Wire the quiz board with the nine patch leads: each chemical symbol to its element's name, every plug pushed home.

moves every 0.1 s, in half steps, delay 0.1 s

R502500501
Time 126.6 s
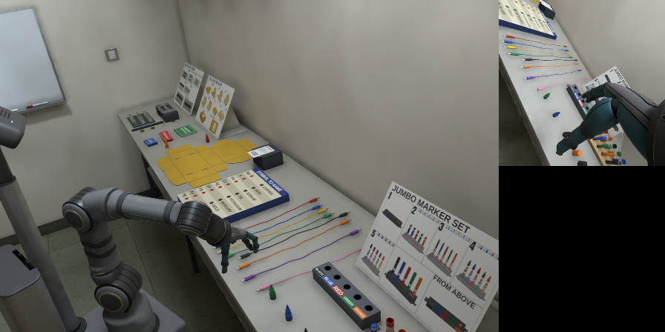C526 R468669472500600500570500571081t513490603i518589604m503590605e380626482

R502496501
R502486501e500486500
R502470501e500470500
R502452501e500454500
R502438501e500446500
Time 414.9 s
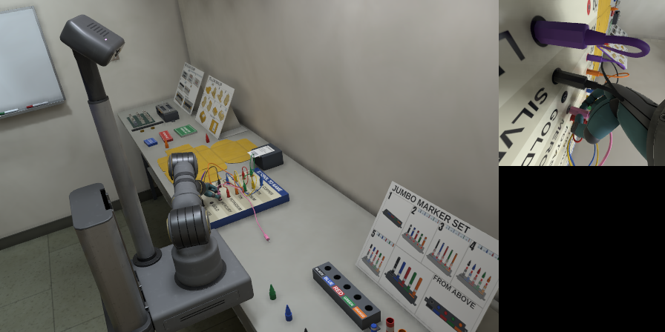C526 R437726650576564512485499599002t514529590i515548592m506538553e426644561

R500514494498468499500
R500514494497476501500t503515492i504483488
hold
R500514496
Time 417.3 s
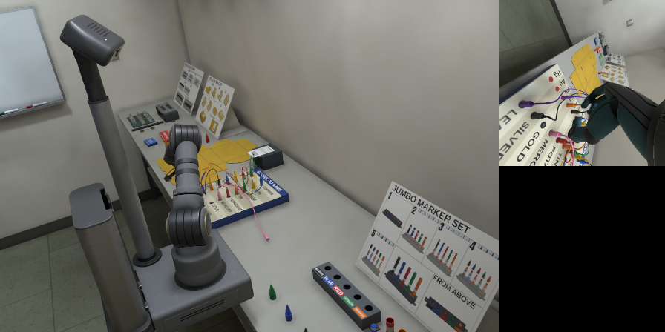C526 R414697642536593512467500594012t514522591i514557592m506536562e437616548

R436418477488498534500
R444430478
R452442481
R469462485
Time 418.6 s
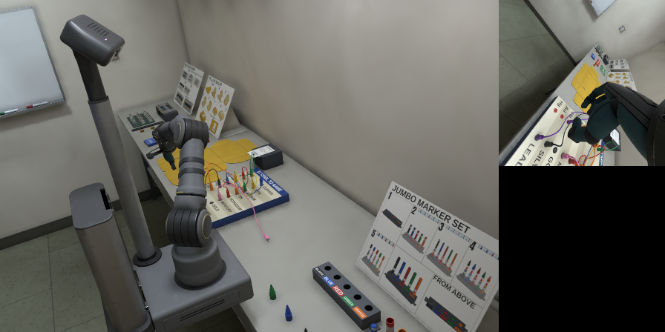C526 R399680637513599505466500594012t514522591i514557592m506536562e441612546

B502540500
B502533501
B501519500
hold
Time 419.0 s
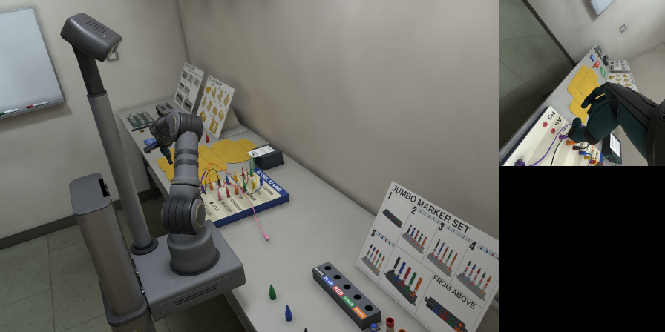C526 R392681653513599504466500594012t514522591i514557592m506536562e436612560

hold
hold
hold
hold
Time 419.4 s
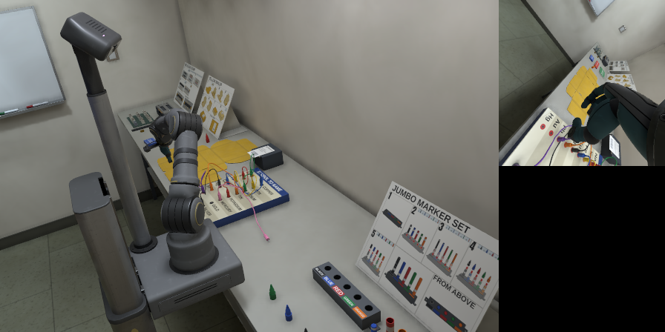C526 R392680653513599505466500594012t514522591i514557592m506536562e435612561

hold
hold
Re507506505
Re518512509
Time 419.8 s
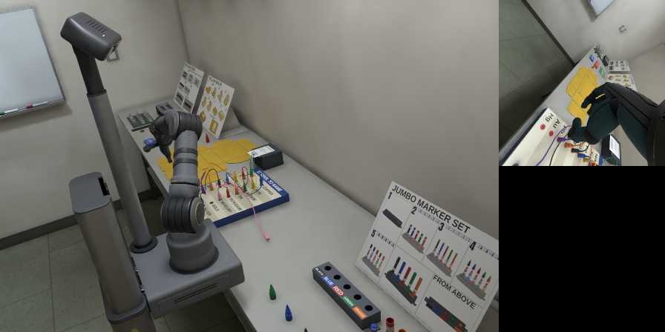C526 R392680653513599505466500594012t514522591i514557592m506536562e435612562

Re529520514
R503500497500500500500e535522514
R515502489502496494500e537512504
R530506478507492488500e530494489
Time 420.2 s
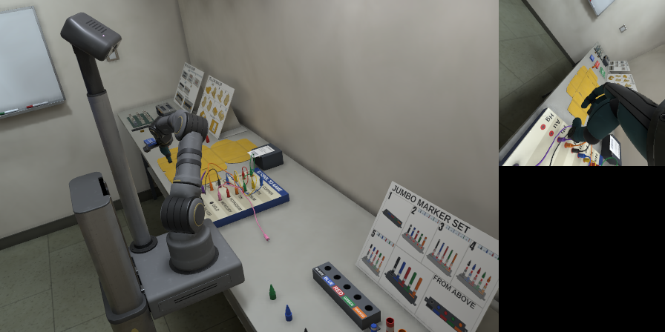C526 R392680653513599505466500594012t514522591i514557592m506536562e439614563

R549514464513484477500
R568518450518476471500
R587526434520464465500
R606534419521452463500
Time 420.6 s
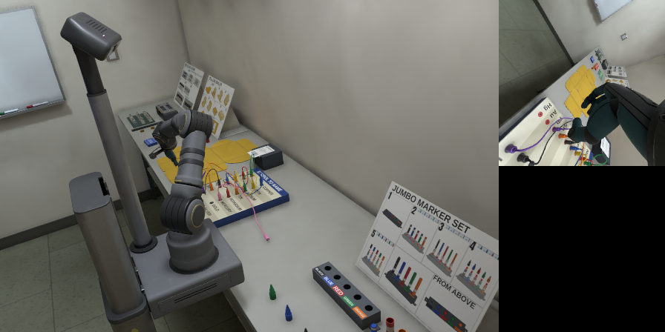C526 R400682648524596514457498590012t514522591i514557592m506536562e443611559

R621542408519442469500
R631546404514436480500e505446403
R625546408505438493500
R614544414496444505500
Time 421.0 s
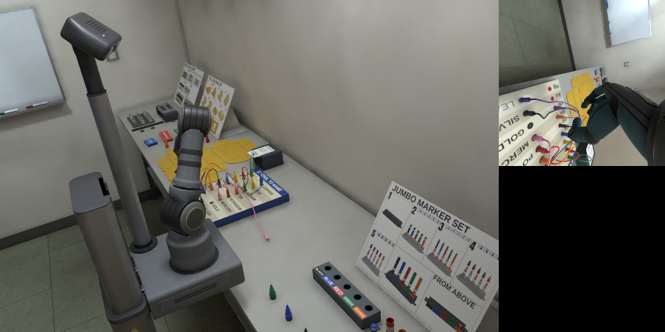C526 R419688636532589533432497573012t514522591i514557592m506536562e446602544

R606544419487448512500
R613546418477444519500
R624550416467434523500
R634556414452424522500
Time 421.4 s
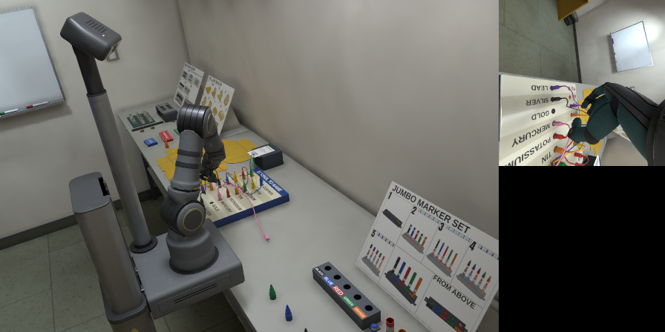C526 R435695624516592536413496549012t514522591i514557592m506536562e447599538

R636562412438416514500
R633568415426414501500
R624572422419414491500
R611574432416422484500
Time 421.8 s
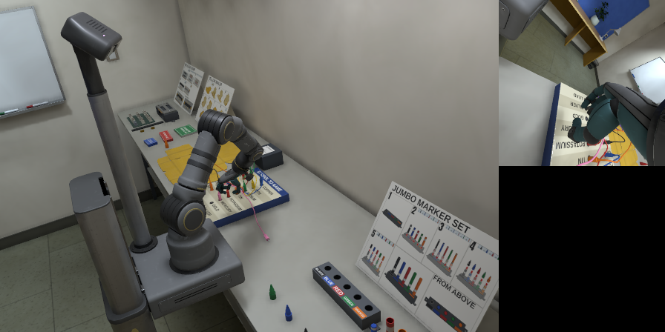C526 R454704610497600509400497507012t514522591i514557592m506536562e460609546

R598574444416430477500
R581574455424440476500
R564572463432452477500
R548570472449464482500
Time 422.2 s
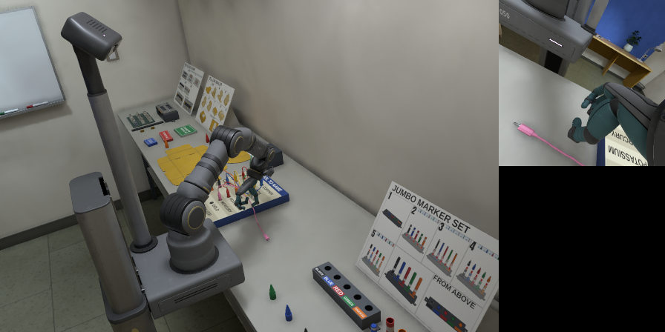C526 R470716599511594467405500470012t514522591i514557592m506536562e464628562

R534566479465476486500
R522560487
R514552493491492494500
R506534496
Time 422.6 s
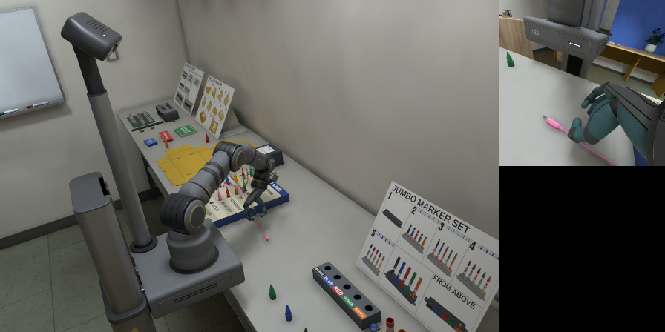C526 R475725595522585451409500458012t514522591i514557592m506536562e462645570

R503518497
hold
hold
hold
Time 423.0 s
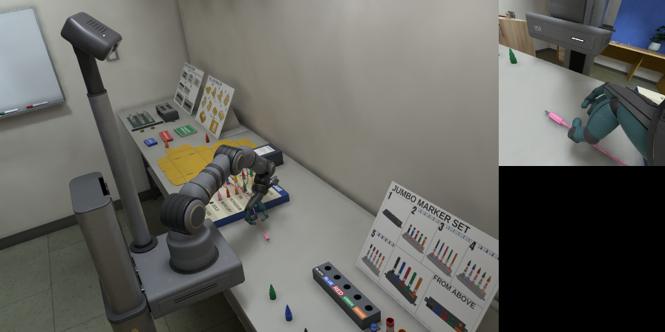C526 R476729595524584451410500457012t514522591i514557592m506536562e462648571

hold
R510506487507508503500
R517514474515518506500
R525522465524528510500e539462466
R526528461530534512500
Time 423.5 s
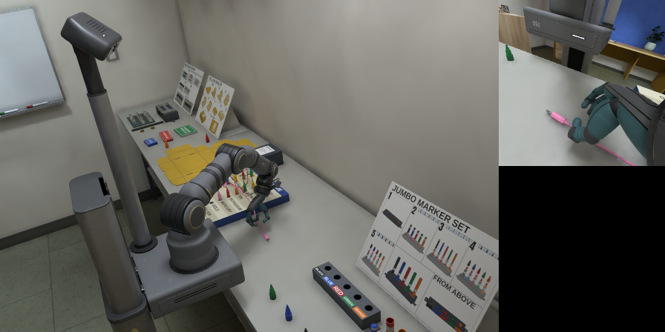C526 R477730593520586454408500462012t514522591i514557592m506536562e464647570

R525532465529532509500
R521536470523526507500
R515536478516516504500
R508530486
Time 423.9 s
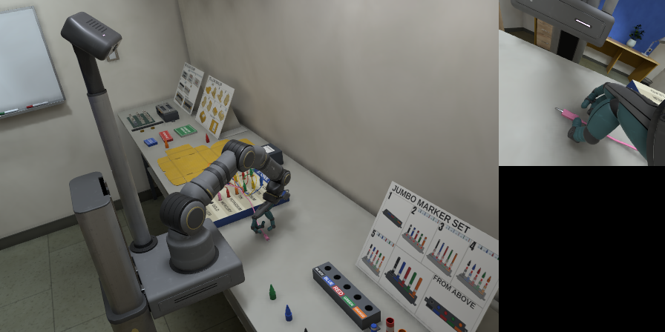C526 R481736588509593464403500477012t514522591i514557592m506536562e470642564

R505520493
hold
hold
hold
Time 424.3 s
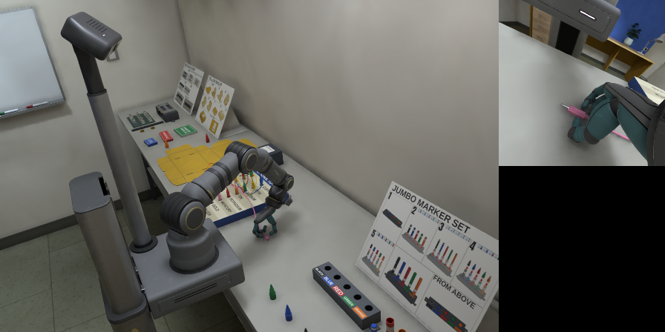C526 R481739587507594466402500479012t514522591i514557592m506536562e472643563

R501500498
hold
Rt500502500i500497500
Rt500505500i500495500
Ri500495500
Ri501495500
Ri501495500
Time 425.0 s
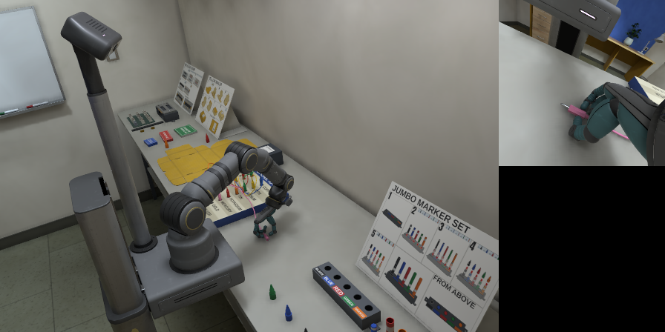C526 R481739587507594466402500479007t514525591i515553592m506536562e472643563

Ri501495500
Rt500502500i500495500
Ri500495500
Rt500500499i500498499
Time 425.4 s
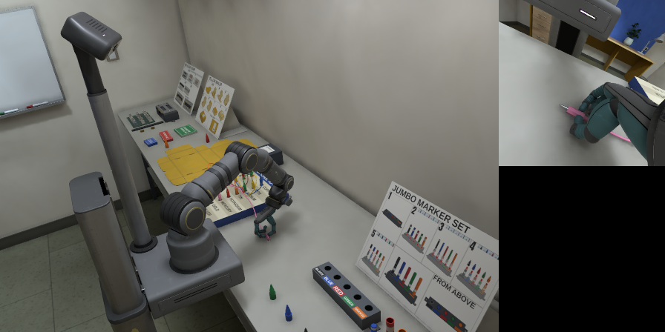C526 R481739587507594466402500479003t514527591i515548592m506536562e472643563

Rt501504497i501495496m500500498
Rt501508495i502492494m500500497
Rt502509495i502491494
Rt501510496i502490495m500500497
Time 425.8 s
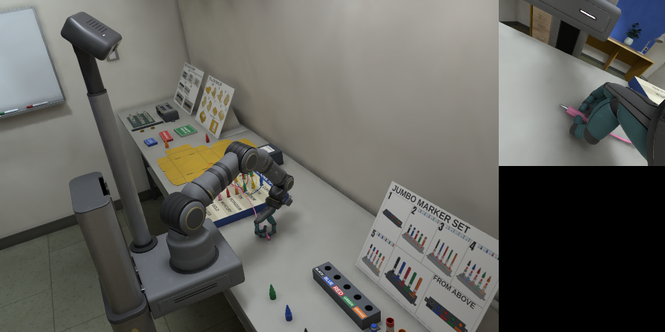C526 R481739587507594466402500479003t514526590i515547592m506536561e472643563

Rm500500497
hold
Rt501510495m500500497
hold
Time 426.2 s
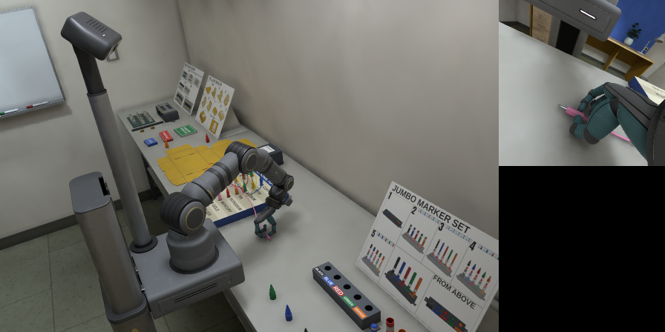C526 R481739587507594466402500479003t515527591i517547592m506536557e472643563

hold
Rt500505498i500495497
Rt499500500i500499500m500500501
Rt500499500i500501500
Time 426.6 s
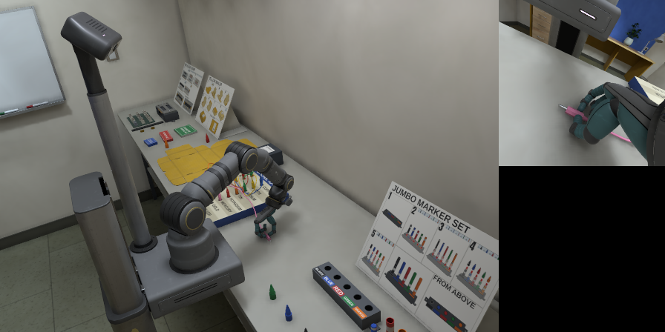C526 R481739587507594466402500479003t515527591i517547592m506536555e472643563

Rt500498500i500502500
Rt500497500i500503500
Rt500496500i500504500
Rt500493501i499509500m500500503
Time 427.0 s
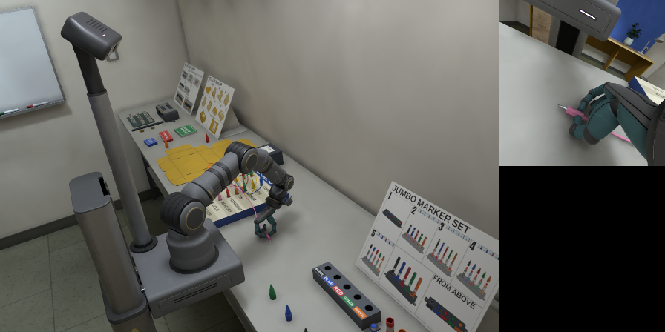C526 R481739587507594466402500479005t515525591i517549592m506536556e472643563

Rt499497500i498508499m500500504
Rm500500505
Ri498502499
Rt500501500
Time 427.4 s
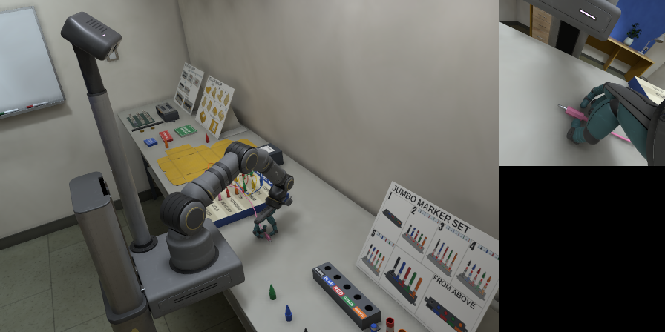C526 R481739587507594466402500479014t514520591i516557592m506536560e472643563

Rt500501500
Rm500500501
hold
R500492500
R500480500
R500466506
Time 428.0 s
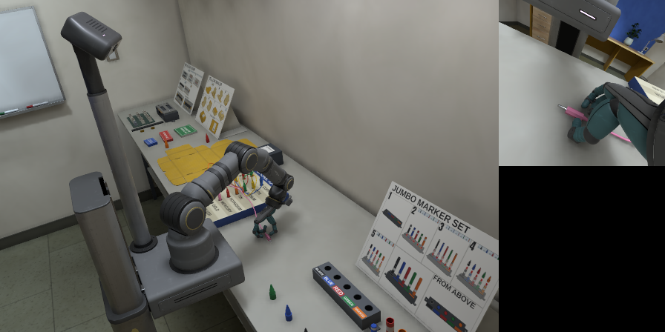C526 R481739587507594466402500479013t514521591i514557591m506536562e472643562

R498456516
R497452525
R494454532
R494462532
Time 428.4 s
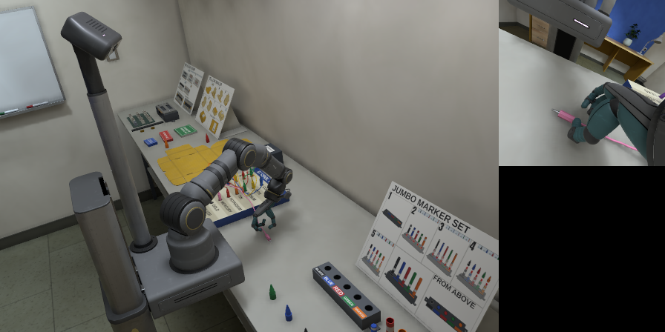C526 R481733590507594466402500479013t514521591i514557591m506536562e471640562

R495470528
R498480521
R499488513
hold
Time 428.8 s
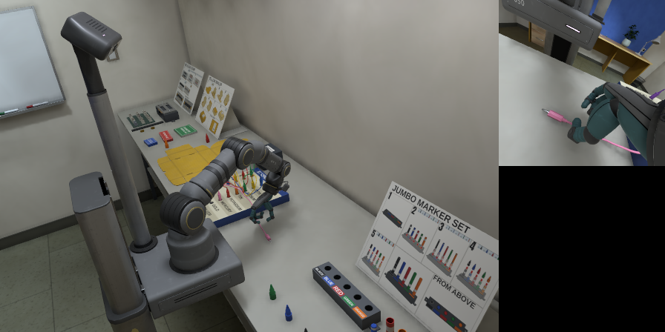C526 R480728594507594466402500479013t514521591i514557591m506536562e470639563

hold
hold
R501498498
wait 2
R503508486494496500500
R506520474484492496500
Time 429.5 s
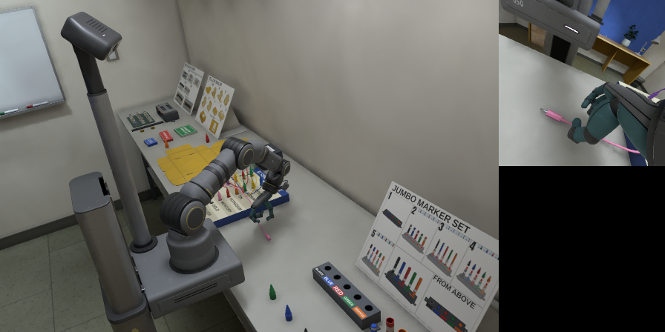C526 R480728595507594466402500479013t514521591i514557591m506536562e470640563

R506536464474486494500
R506546459467484491500
R507550462471486491500
R506548468477488493500
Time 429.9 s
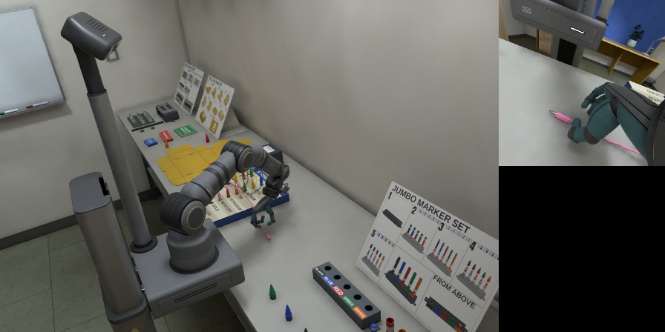C526 R481732590512589457404500474013t514521591i514557591m506536562e469645566

R504542478
R503534486
hold
R501510496
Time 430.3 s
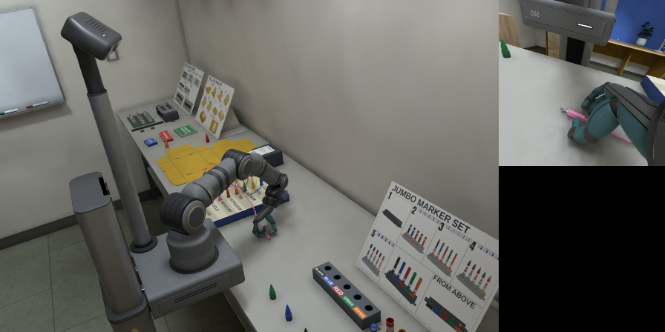C526 R482739586517584448405500469013t514521591i514557591m506536562e468652568

hold
hold
hold
Rt500503500i500497500
Rt500505499i500495500
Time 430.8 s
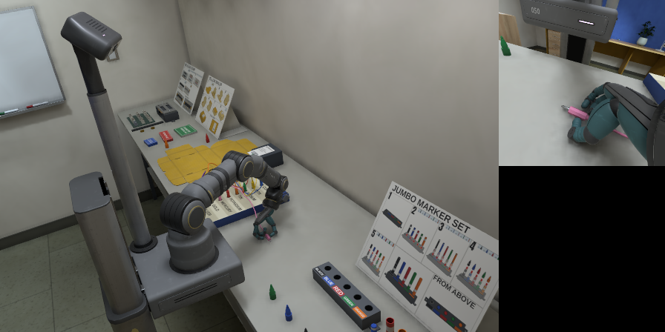C526 R482740585517584448405500469013t514522591i514557591m506536562e468653568

hold
Rt501503500i501495500
Ri501495500
Rt500501500i500495500
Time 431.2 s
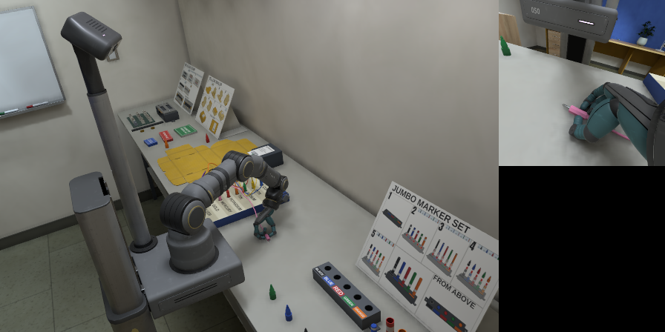C526 R482740585517584448405500469005t515526590i515552591m506536562e468653568

Rt500502500i500495500
Rt500500499i500499499
Rt500503498i501496497m500500498
Rt501507496i502493495m500500497
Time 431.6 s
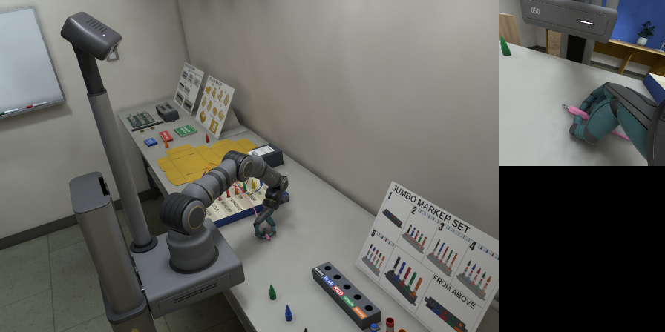C526 R482740585517584448405500469004t515526591i515549592m506536562e468653568

Rt501508496
Rt501509497i501492497m500500497
Rm500500497
hold
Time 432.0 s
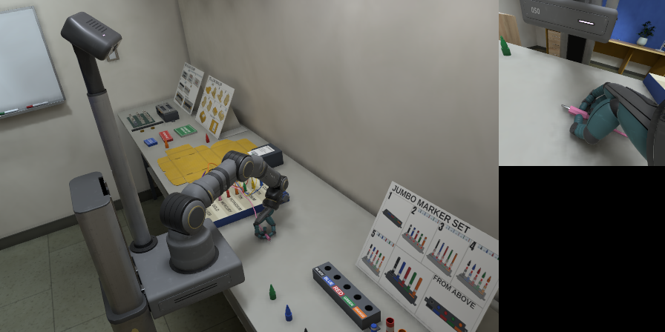C526 R482740585517584448405500469002t515528590i516548591m506536559e468653568

Ri502491495m500500497
hold
hold
Rt502513493i502488492m500500498
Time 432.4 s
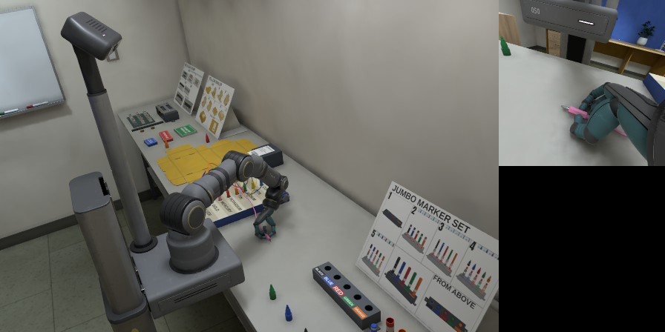C526 R482740585517584449405500469002t515528590i516548592m506536556e468653568

Rt502514492i502486491
Rt502515492i502485490m500501498e511504494
R500492500
R498478499
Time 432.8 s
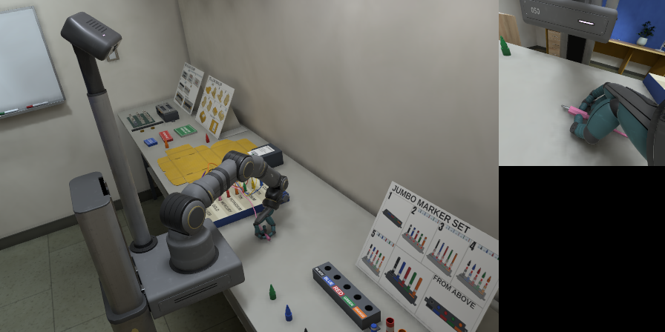C526 R482740585517584448405500469002t515528590i516548592m506537554e468653568

R492456503501500498500m500501499
R486436507500500496500
R474414516503498488500
R462396524505500476500
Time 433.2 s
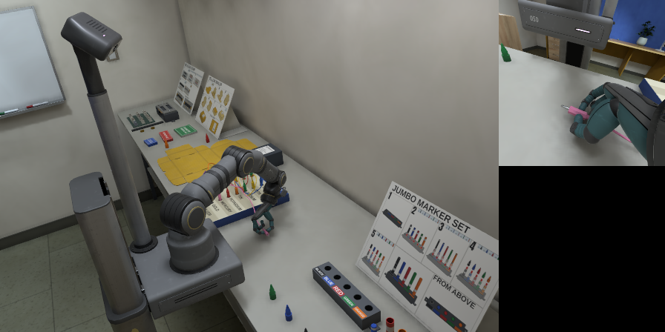C526 R480734586518584449405501468003t515528590i516548592m506538553e469648567

R445382534511504461500
R432372542517510451500
R415370550526518446500
R403376558538526444500
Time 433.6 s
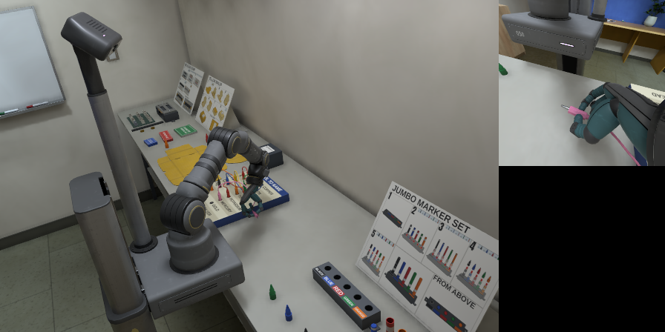C526 R473715592535582453407523471003t515528590i516548592m506538552e461630565

R393388567547536448500
R384400574555544455500
R380412579562550464500
R376420584566556475500
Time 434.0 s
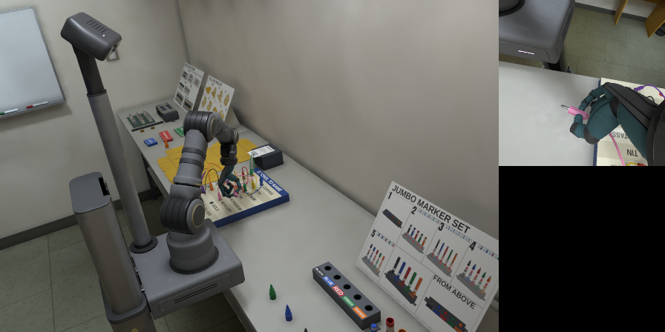C526 R456698604550579465415553499003t515528590i516548592m506538552e447611557

R373428585569560484500
R372434589569562493500
R375440592570562498500
R377444597571560500500
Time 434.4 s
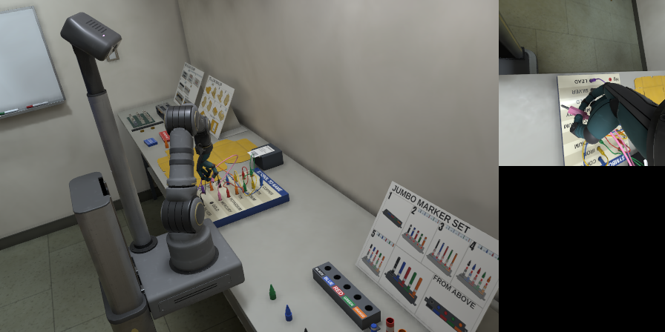C526 R436687618550584479428554544003t515528590i516548592m506538552e436602548

R380452605572556497500
R382460612575548491500
R387476621578538482500
R393492627579526474500
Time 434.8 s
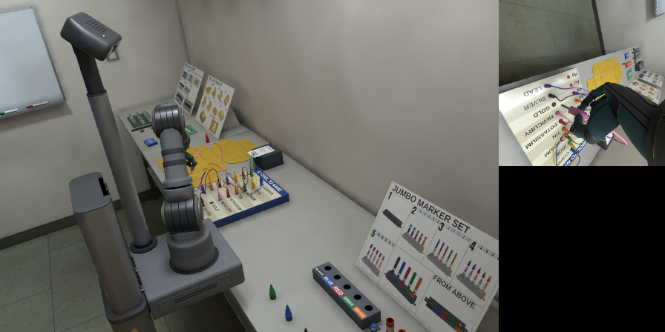C526 R418680636550587497449532580002t515528590i516547592m506538552e427600546

R403522625575514468500
R414560612567504462500
R435596586554498463500e371608552
R457622554539494466500e397610547
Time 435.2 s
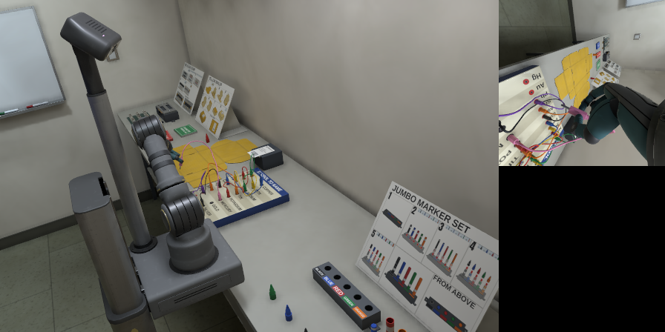C526 R404684656565573522461507592002t515528590i516547592m506538552e409609554

R479632526526492474500
R494632510514494482500t503515493i502485490
R501618503
R504602501
